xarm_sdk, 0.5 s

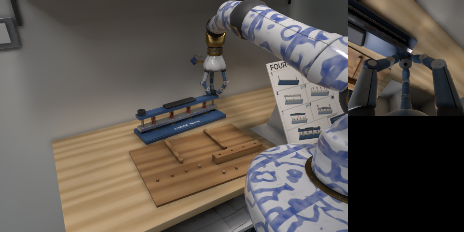R 687 -132 111, 1 0 -100, 8 -100 0, 32, tips 0 -25 146, 21 12 146, -20 12 146. Base. Camera -122 462 488, 80 -40 -44, -46 -89 -4
arm.set_servo_cartesian([686.7, -131.8, 110.7, -180.0, -0.3, 4.8])
arm.set_gripper_position(193)
arm.move_thumb(0.0, -25.0, 146.5)
arm.move_index(21.1, 11.6, 146.0)
arm.move_middle(-20.4, 11.5, 145.9)
base.move(0.0, 0.0, 0.0)

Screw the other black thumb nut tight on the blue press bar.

arm.set_servo_cartesian([686.7, -132.7, 111.1, -180.0, -0.3, 20.1])
arm.set_gripper_position(229)
arm.move_thumb(0.0, -26.8, 146.4)
arm.move_index(22.9, 13.1, 146.1)
arm.move_middle(-23.6, 13.9, 146.0)
base.move(-0.1, 0.2, 0.0)
